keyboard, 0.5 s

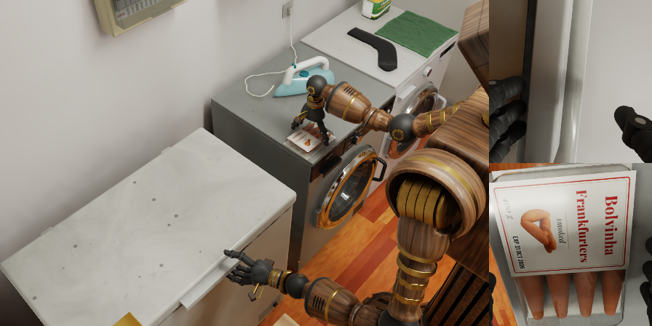R 240 1308 1354, 0 100 0, -69 0 72, 126, tips 0 -78 144, 23 73 147, 0 73 147, -23 73 147. L -67 1358 805, -89 11 43, -10 -99 6, 79, tips 0 50 145, 23 -47 147, 0 -47 147, -23 -47 147. Camera 2199, -1 74 67, 100 2 0

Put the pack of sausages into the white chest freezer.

R> f11 x11 thumb 0 7 0 index 0 -6 0 middle 0 -6 0 ring 0 -6 0 L> a2 r42 w2 e1 j2 x8 index 0 2 0
